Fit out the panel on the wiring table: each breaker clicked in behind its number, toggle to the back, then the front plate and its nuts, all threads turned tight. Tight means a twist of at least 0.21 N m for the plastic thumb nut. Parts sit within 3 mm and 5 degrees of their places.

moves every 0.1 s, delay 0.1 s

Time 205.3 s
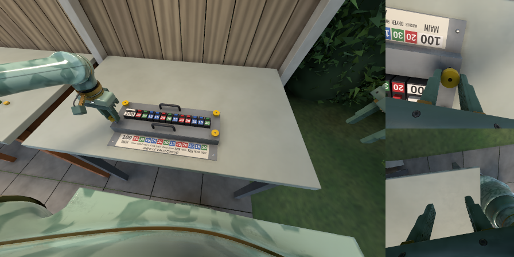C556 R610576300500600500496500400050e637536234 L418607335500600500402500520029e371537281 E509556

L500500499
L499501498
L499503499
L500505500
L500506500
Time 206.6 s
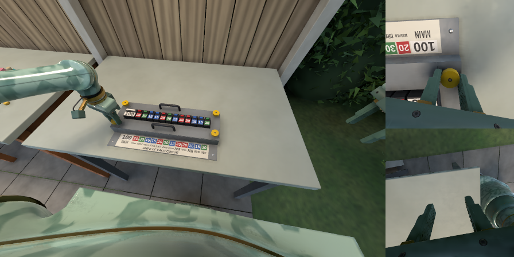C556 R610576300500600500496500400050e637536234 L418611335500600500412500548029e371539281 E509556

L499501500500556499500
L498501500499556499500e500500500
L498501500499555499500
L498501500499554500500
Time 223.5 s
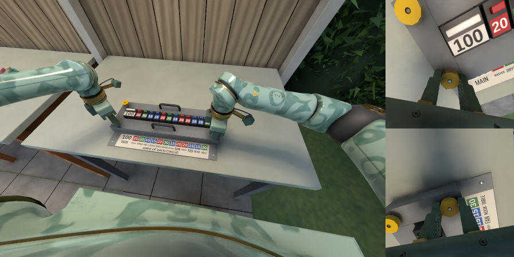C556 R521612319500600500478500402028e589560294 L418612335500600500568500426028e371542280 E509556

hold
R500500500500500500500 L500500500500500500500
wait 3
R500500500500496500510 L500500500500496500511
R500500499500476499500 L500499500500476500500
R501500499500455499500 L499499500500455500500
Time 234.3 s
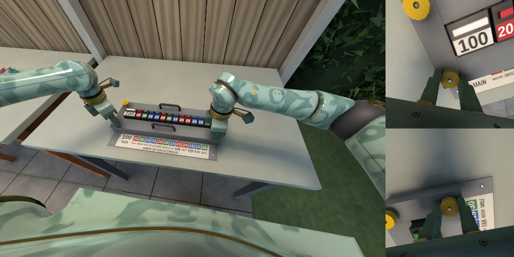C556 R521613318500600500482500402027e589558295 L418612334500600500571500430029e371542280 E509556

R501499499500501500500
hold
R500499499500500500500
hold
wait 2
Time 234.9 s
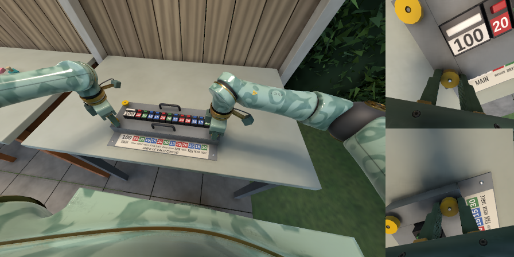C556 R521613318500600499478499402027e589558295 L418612334500600500568500427029e371542280 E509556

R501499499501476500511 L500498500500478500510
R501499499501453500500 L500498500500456500500
R501499499500446499500 L500499500500448500500
R501499499500445499500 L500500500500447500500
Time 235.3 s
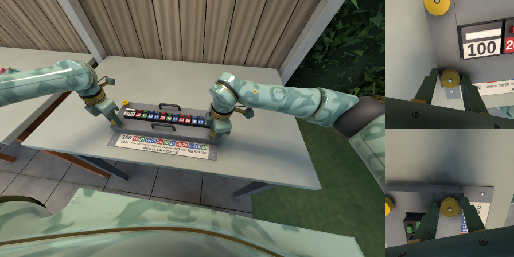C556 R521613318500600500523500403038e590555295 L417611335500600500592500461039e371542280 E509556

R500499500500445500500 L500500499500448501500
R500500500500446500500 L501499499500448501500
R500500499500446500500 L501499499500448501500
R500499499500446500500 L500500499500448500500e501495502
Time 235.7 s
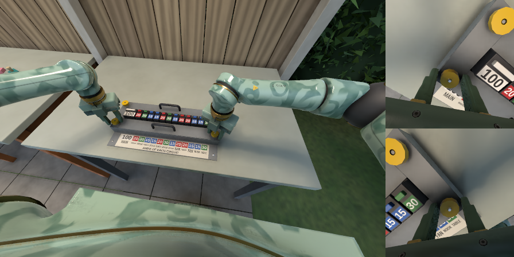C556 R521613318500600500588500452038e589548297 L418611335500600500592500539039e371542280 E509556

R500499500500446500500 L500500500501448500500
R501499500500445500500 L500499500501448501500
R501499500500446500500 L500499499500448501500
R500499500500446500500 L500499499500448500500
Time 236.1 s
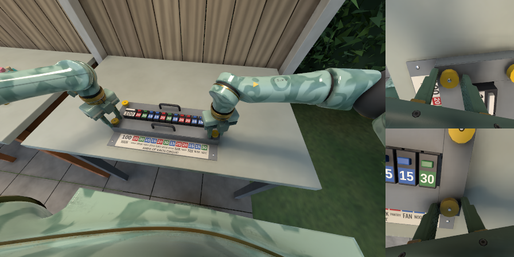C556 R521613318500600500595500532038e589541298 L418611334500600500537500593039e371540280 E509556

R500499500500446500500 L500499500500449500500
R500499500500446500500 L500500500500448501500
R500499499500445500500 L500500499500448501500
R500499500500446500500 L500499499500448500500e500497500
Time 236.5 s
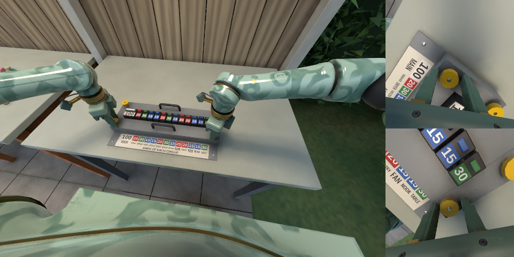C556 R521612318500600500540500592038e587536298 L418611335500600500459500591039e371540280 E509556

R500499500500446500500 L500499499500448500500
R500499500501446500500 L500499500500448500500
R500500499501445500500 L501500500500448501500
R500500499500445499500 L501500500500448501500
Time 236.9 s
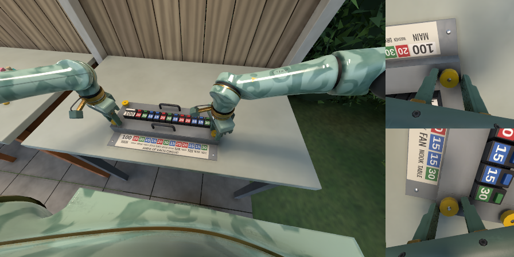C556 R521613318500600500459499591038e586531299 L417611335500600500406500535039e371539280 E509556

R500499500500446499500 L500500499500449500500e500495500
R500499500500453500484 L500499499501448500500
R501499500500491500500 L500499500501448501500
R501500499500532500500 L501500500500456500484
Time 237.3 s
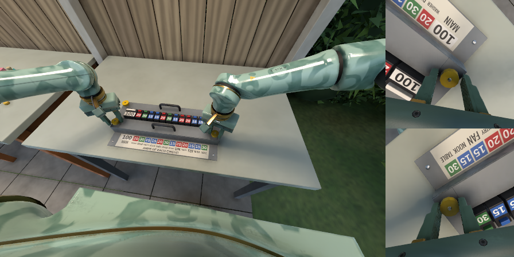C556 R521613318500600500410500544029e584527299 L418612335500600500409500458039e372538281 E509556

R500500499500551500500 L500499500500493500500
R500500499500554500492 L500499499500532500500
R500500499500554501500 L500499499500551499500
R500500500500554501500 L500499499500554499492
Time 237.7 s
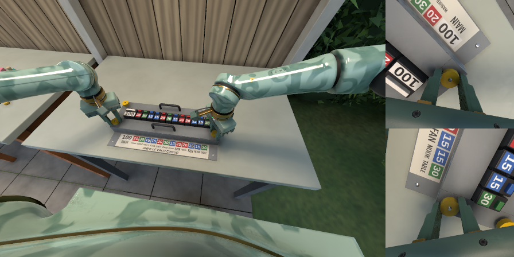C556 R521613318501600500463500593029e585530299 L418612335500600500406500465028e372539281 E509556

R500500500500553501500 L500499499500553500500
R500500500500553501500 L500499499500554500500e500500500
R500500500500554501500 L500499499500554500500
R500500500500554501500 L500499499499554499500
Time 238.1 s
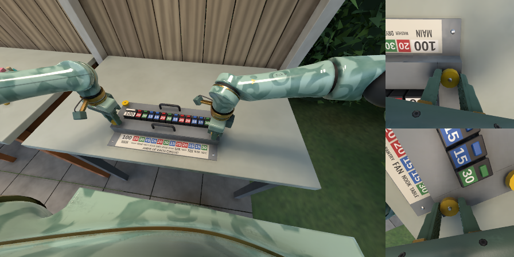C556 R521613318500600500542500591029e587534298 L418612335500600501410500544028e371540281 E509556

R500500500500554501500 L500499499499554499500
R500500500500554500500 L500499499500554500500
R500500500500554500500 L499499500500553500500
R500500500500550501500 L499499500500554499504e500498500
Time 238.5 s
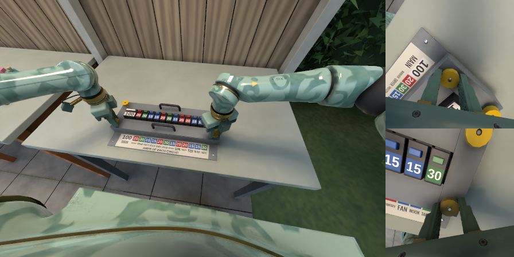C556 R521613318500600500595500530029e588540298 L418612335500600500471500596028e371541281 E509556

R500500500500531501500 L499499500500554499500
L499499500500550500500
L499499500500531500500
L499499500500510500500
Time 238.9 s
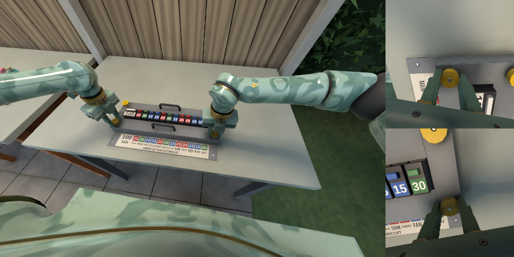C556 R521613318500600500600500493029e589543298 L418612335500600501544499590028e371541280 E509556

hold
L499499500500500501500
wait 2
R501500500501510500490 L499499500500510500490
R500500500501520500500 L499499500500520500500
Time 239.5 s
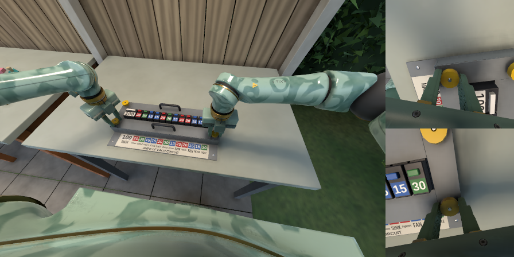C556 R521613318500600500600500493029e589543298 L418612335500600500548499588028e371541280 E509556

R500500500500523500500 L499499500500523500500
R501500500500523501500 L499499500500523500500
R501500500500524501500 L499499500500523500500
R501500500500524500500 L499498500500523500500
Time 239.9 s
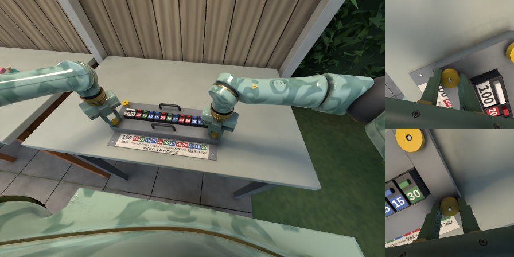C556 R521613318500600500592500461029e589545297 L418612334500600500574499568028e371541280 E509556

R501500500500524500500 L499498500500523500500
R501500500500523500500 L499498500500523500500
R501500500500523500500e502511498 L499498500500524500500
R501500500500524500500 L499498500500524500500
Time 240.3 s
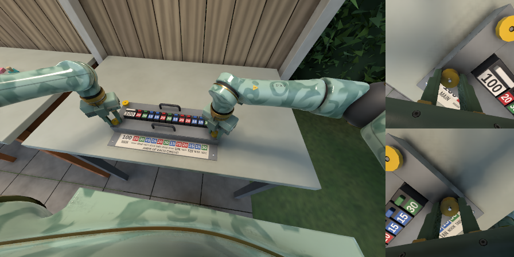C556 R521613318500600500572500431029e589548297 L418612334501600500593499538028e371542280 E509556

R501500500501524500500 L500498500500524500500
R501500500501523500500 L500499499500523500500
R501500500500518500500 L500499499500517500500
R500499499500495500500 L500499499500494500500
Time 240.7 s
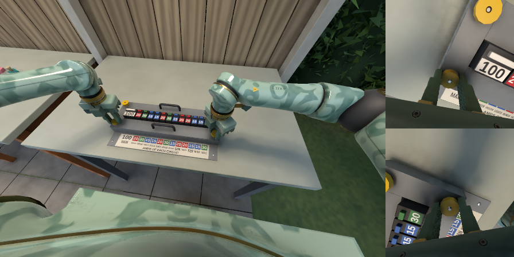C556 R521613318500600500544500410029e590552296 L418612334500600500600500503027e371542280 E509556

hold
hold
R500499499500498500500
hold
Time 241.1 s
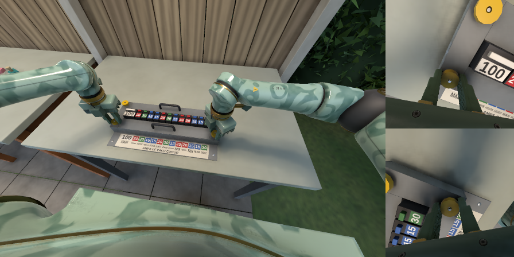C557 R521613318500600500547500412028e589552296 L418612334501600500600499508027e371542280 E509556

L500499499500502500500
L500499499500511500500
L500499499500519500500
L500499499500522500500
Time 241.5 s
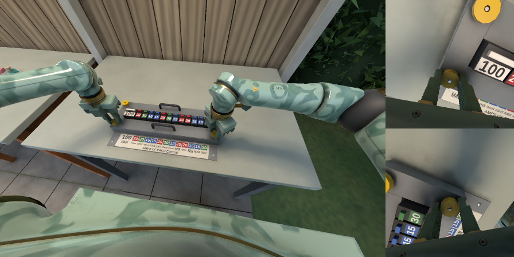C556 R521613318500600500548500412028e589551296 L418612334501600500600499502027e371543280 E509556

R500499499500500500500 L500499499500495500500
hold
hold
hold
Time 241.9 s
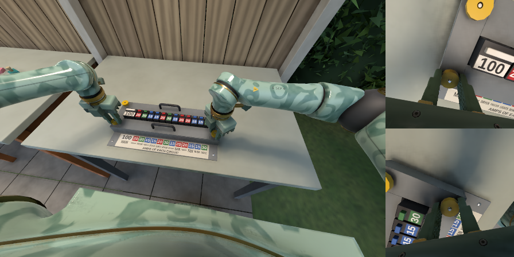C557 R521613318500600500548500412028e589551296 L418612334501600500600499497027e371543280 E509556

hold
R500499499500504500500 L500499499500503500500
R500499499500508500500 L500499499500507500500
R500499499500510500500 L500499499500510500500
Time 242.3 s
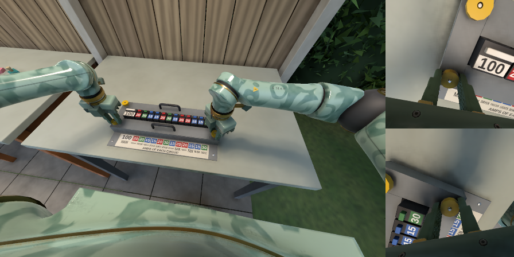C557 R521613318500600500546500411028e589552296 L418612334501600500600499496027e371543280 E509556

R500499499500510500500 L500499499500510500500
R500499499500507500500
R500499499500504500500 L500499499500503500500
hold
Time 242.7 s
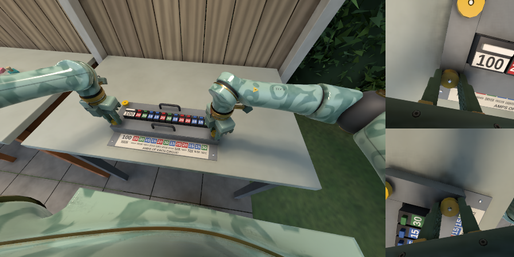C556 R521613318500600500537500407028e589552296 L418612334500600500599500487027e371543280 E509556

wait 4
R500499498
hold
hold
L500499499500505500500
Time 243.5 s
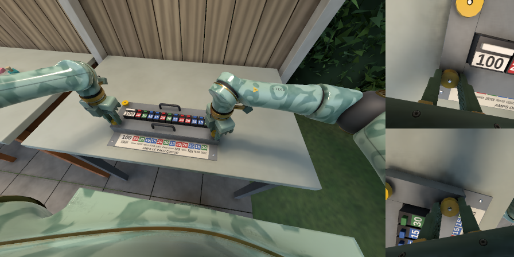C557 R521613318500600500536500407028e589553296 L418612334501600500599500485027e371543279 E509556

L500499499500509500500
L500499499500511500500
L500499499500511500500
hold
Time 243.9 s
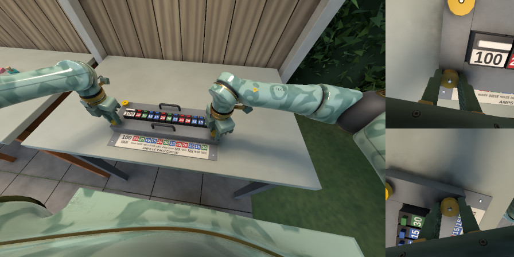C557 R521613318500600500536500407028e589553296 L418612334500600500597500475027e371543279 E509556

hold
L500499499500502500500
hold
R500499498500501500522 L500499499500502500524
hold
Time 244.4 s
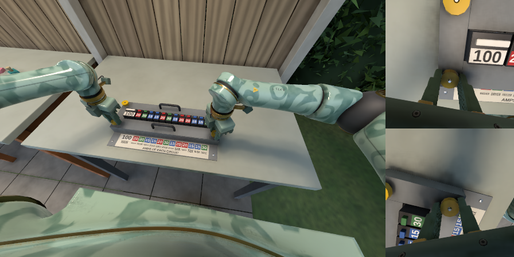C557 R521613318500600500536500407029e589553296 L418612334500600500596500472027e371543280 E509556

hold
hold
R500497500 L500497500
R500484500 L500483500
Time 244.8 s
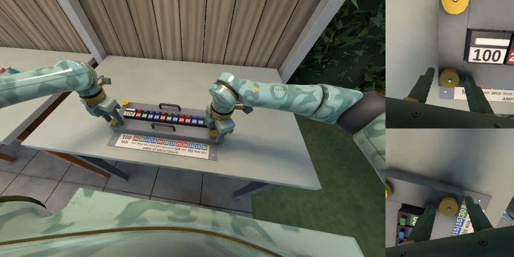C556 R521612318500600500535500406050e590553296 L418611334500600500595500470051e371543280 E509556

R500471500500498500500 L500470500500498500500
R500472499500491500500 L500475500500489500500
R500481499500482500500 L500486500500478500500
R500485502500472500500 L500489501500467500500
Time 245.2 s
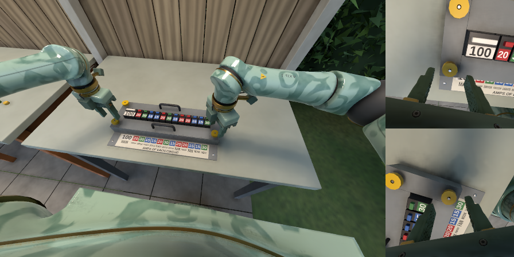C556 R521602318500600500544500410050e590547297 L418602335501600500598499482051e371541279 E509556

R501487504500464500500 L501489502500459501500
R501488505500458500500 L501490504500455501500
R501490507500457500500 L501492505500454500500e502493504
R502493509500456500500 L501494507501454500500
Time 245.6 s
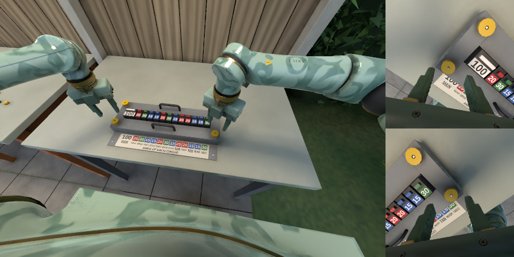C556 R521597320500600500585500448050e590539297 L418598336501600500591499542051e371540280 E509556

R502495510500456500500 L501495507501454501500
R502497510500456500500 L501496507500454501500
R501498510500456500500 L501497508500454500500
R501499509501456500500 L501498507500454500500
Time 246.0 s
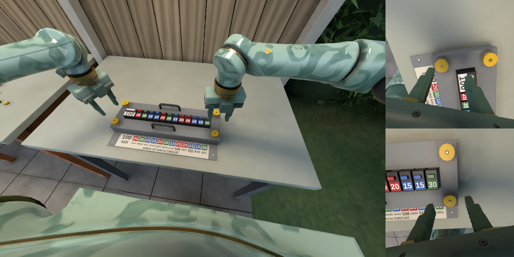C556 R522595324500600500599500512050e589533298 L418596339500600501541499591051e372537282 E509556

R502499509501456500500 L500499507500453501500
R502499509500456499500 L501499507500454501500e503494505
R501500509500456499500 L501499507500454500500e504493506
R501499509500456500500 L501500507500454500500
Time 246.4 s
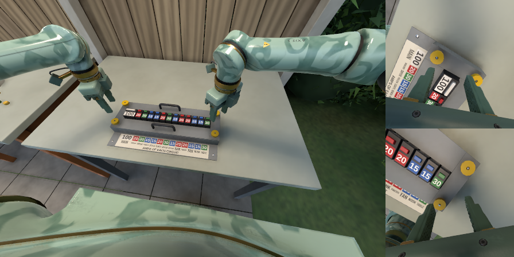C556 R522595329501600500570500572050e587529298 L419595343500600500472500596051e374536285 E509556

R502499509500456500500 L501500507501455501500
R502499509500456500500 L501499507501454501500
R501499509500456500500 L501499507500454500500
R501499509500456500500 L501500508500454500500
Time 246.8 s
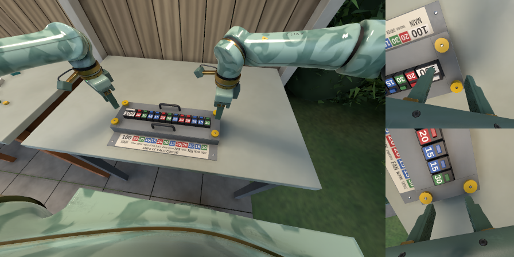C556 R523595333500600500510500600050e585526298 L419595346499600500417499555051e375534287 E509556

R502499510500456500500 L501500508500454500500
R503499510500456500500 L501499507501454500500
R502500510501456500500 L502499507501454501500e506492507
R501499511501456500500 L501500508500454501500e506490506
